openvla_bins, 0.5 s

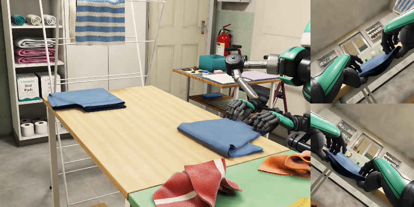R 336 70 1446, -62 69 -37, -38 -68 -63, 19, tips 15 29 125, 21 62 126, 3 63 126, -12 61 122, -28 62 109. L 396 105 1341, -82 57 -3, 52 77 37, 33, tips 15 -31 124, 21 -94 125, 4 -64 126, -13 -61 122, -28 -62 109. Base. Camera 478, 3 -96 -29

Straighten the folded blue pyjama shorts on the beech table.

126 126 125 128 128 128 0 128 135 127 128 121 127 128 122 128 128 122 128 128 120 128 126 125 127 128 128 128 59 128 123 128 128 128 128 128 134 128 128 135 128 128 135 128 128 128 128
